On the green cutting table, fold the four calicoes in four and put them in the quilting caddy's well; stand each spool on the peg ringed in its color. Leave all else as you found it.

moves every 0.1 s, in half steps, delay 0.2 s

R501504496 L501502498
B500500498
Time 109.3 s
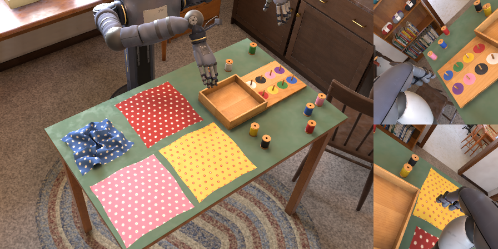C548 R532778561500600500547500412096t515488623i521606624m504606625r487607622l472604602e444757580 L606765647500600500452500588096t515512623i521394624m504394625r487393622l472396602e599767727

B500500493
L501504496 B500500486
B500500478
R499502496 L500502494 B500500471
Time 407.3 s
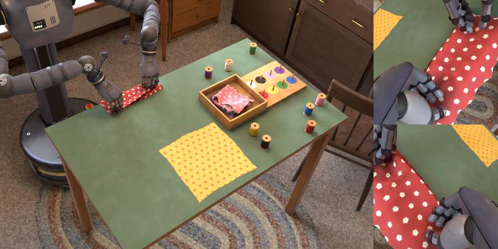C548 R436823562495599516588512454012t515534624i521560625m504561625r488561621l473563609e344778530 L466823593486599509483489598012t515467624i521440625m504440625r488439621l472437610e468793688

hold
Rm500502503
Lm501496503
R500510500 L502510501
R500508500m499504502 L502506501
R500504500 L501504498
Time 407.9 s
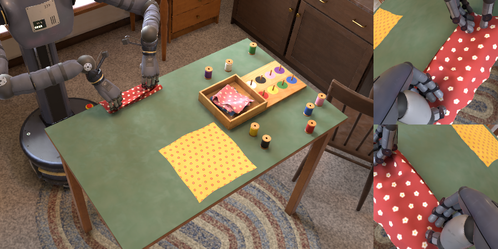C548 R436823562495599516588512454011t515534624i521560625m504560626r488561621l473563609e344778530 L466823594486599509483489598012t515467624i521440625m504440625r488439621l472437610e468793688

R501502498 L501504498
R500498500497502497500 L501502498496498499500m499498501
R497496501491504489500m500502500e490490492 L500500500487496495500
R494494506486506485500t500492500i500508500m500507499r500507500l500508500 L499496504482494492500t500508500i500492500m499490500r500492500l501492500
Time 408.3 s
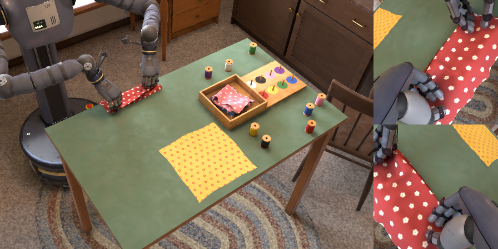C548 R435822562495598517588513454012t515534624i521560625m503561627r488561621l473563609e344778530 L466822594486599509483488598013t515467624i521440625m505438626r488439621l472437610e469792688

R489494509485506482500t500483500i500516500m501514498r500513500l500511500 L499494508478494490500t500517500i500483500m500483499r500484500l499485500
R488494511485506482500t500477500i500519500m501520498r500519501l498521500 L499494510478494490500t500523500i500478500m500481498r500478500l500479500
R486496510484506484500t500480500i500520500m501514499r500515501l500518500 L496496511478494490500t500520500i500481500m500486499l500484500
R485498512482506483500m500511500r500513500 L496498511478494490500m500491499r500488500l502491500
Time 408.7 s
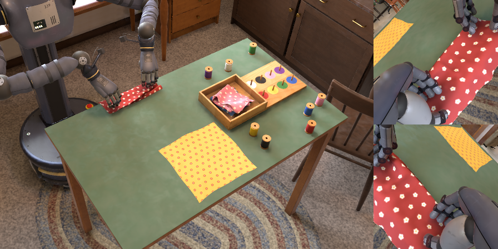C548 R434820563505600508587499450027t515526624i521568625m504570626r488568621l473570609e341778529 L466821595491600497479501598029t515474625i521432625m504428627r488432622l472429610e467790696

R485500514483506482500r500508499 L496500511478494490500i500495500
R484502516485506482500l500502499 L497500509478494490500l500497499
R485504514485506482500 L497502509478494490500
R483506513484506484500l500502500 L496504511478494490500
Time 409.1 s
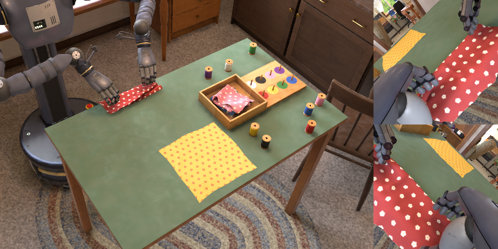C548 R431819566520598494582479447065t515507624i521587625m504587625r488587622l473588609e339780529 L465820598500598478475521594066t515494625i521413625m504413625r488413622l473413610e463786708

R483506513482506483500l501499501 L495506513478494490500
R485508514483506482500l500500501 L495506513478494490500
R485510514485506482500e506518513 L495508513480494491500
R485512514484506484500e510518514 L495512513480494491500
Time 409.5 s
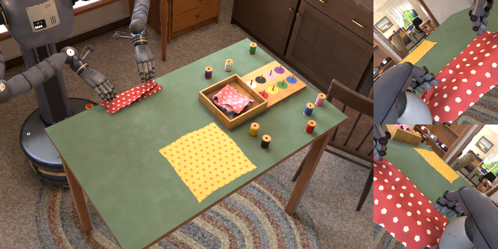C548 R428819568531594483577465447066t515506624i521587625m504587625r488588621l472590609e337785530 L464819600507593464473536589066t515494625i521413626m504413625r488412622l473414610e456787717

R487514514482506483500e511524517 L495514513478494490500
R487516514483506482500l500502499e511528518 L495516513478494490500
R487516514485506482500 L495516513478494490500
R487518513485506482500 L495518513478492490500
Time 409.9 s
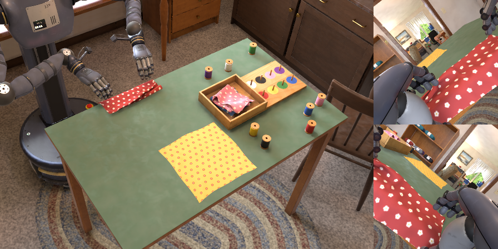C548 R424820572543585469568447449066t515506624i521587625m504587625r488588621l473587610e338789533 L462820604517584449473554580066t515494625i521413626m504413625r488412622l473414610e441795724

R488520511482506483500 L496520511478492490500
R488520511482506483500e498544531 L497522509478494490500
R490522511485506482500e488556536 L496526507477494492500
R490524509485506482500e483556538 L496526505477494492500
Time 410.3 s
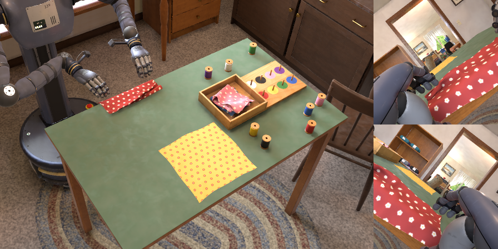C548 R421823574552574457558432454066t515506624i521587625m504587625r488588621l473586610e339795536 L462823606526573437474568568066t515494625i521413626m504413625r488412622l473414610e424804727

R494524506483506482500e483552538 L497526501480494491500
R496524505483506482500e483548538 L500524500480494491500
R501526503483506482500e483546538 L501524496478494490500
R504522501483506482500e483542538 L500522494478494490500
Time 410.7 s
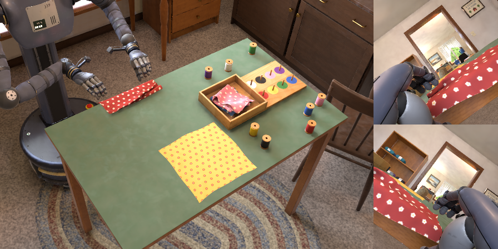C548 R420826576558562448547422459066t515506624i521587625m504587625r488588621l473586610e335806543 L461826607532562428476578557066t515494625i521413626m504413625r488412622l473414610e410809726

R504520499485506482500e484540539 L501520492478494490500
R505520498484506484500e485536537 L501516492478494490500
R506518496482506483500e487532538 L503516492478494490500
R506512496486504485500e490524530 L502512494484496492500
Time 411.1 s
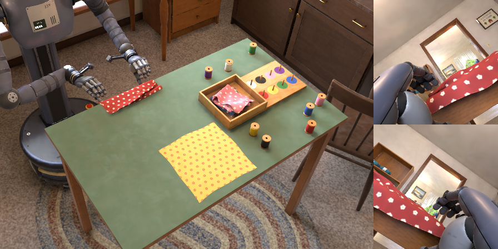C548 R420830576564545437533411469066t515506624i521587625m504587625r488588621l473586610e331814551 L461830606541545420480589540066t515494625i521413626m504413625r488412622l473414610e402815721

R503508497 L501508496492498497500
hold
hold
hold
